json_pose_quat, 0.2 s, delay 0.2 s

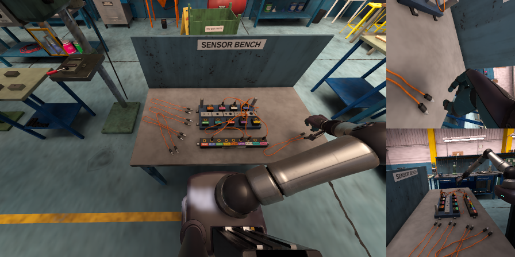R 449 -574 93, 15 -49 -86, 96 28 0, 10, tips 15 29 124, 15 65 125, 6 43 74, -10 40 66, -21 39 59. Base. Head 0 57. Camera 11 150 763, 54 0 -84, 0 -100 0
{"arm": {"position": [0.449, -0.574, 0.093], "rotation": [0.214, 0.578, 0.771, -0.159], "gripper": 0.010, "thumb": [0.015, 0.029, 0.124], "index": [0.015, 0.065, 0.125], "middle": [0.006, 0.043, 0.074], "ring": [-0.010, 0.040, 0.066], "little": [-0.021, 0.039, 0.059]}, "base": [0.000, 0.000, 0.000], "head": [0.000, 1.000]}

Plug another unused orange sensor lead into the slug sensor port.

{"arm": {"position": [0.451, -0.581, 0.048], "rotation": [0.277, 0.519, 0.788, -0.183], "index": [0.015, 0.066, 0.125], "middle": [0.006, 0.044, 0.073], "ring": [-0.010, 0.041, 0.066]}}
